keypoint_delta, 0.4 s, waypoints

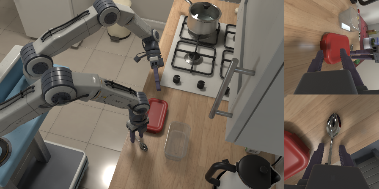R 21 1037 579, -1 100 0, -81 0 -59, 32. L 116 994 815, 16 49 -85, -13 -85 -52, 36. Camera 1056, 3 79 61, 100 -4 0

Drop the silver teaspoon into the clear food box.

R499502499505500504498501499 L495437522500500500500500500
